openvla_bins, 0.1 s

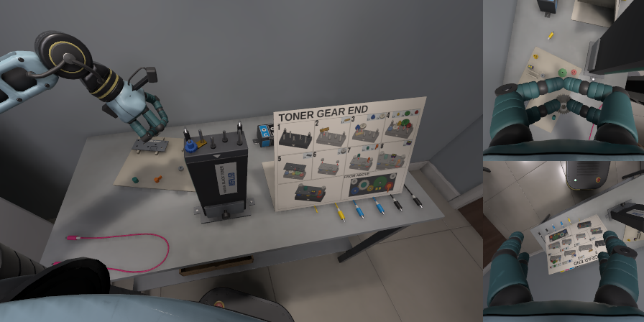R 319 -67 181, 0 61 79, -97 -20 15, 112, tips 19 -66 131, 19 66 131, -19 66 131, -19 -66 131. L -194 -85 516, 44 40 81, 35 75 -56, 0, tips 19 6 109, 19 -7 109, -19 -12 110, -19 12 110. Base. Camera 599, 0 -61 -79

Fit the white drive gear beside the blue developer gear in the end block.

128 128 128 128 128 128 255 128 128 128 128 128 128 128 128 128 128 128 128 137 120 107 128 128 128 0 128 128 128 128 128 128 128 128 128 128 128 128 128 128 128
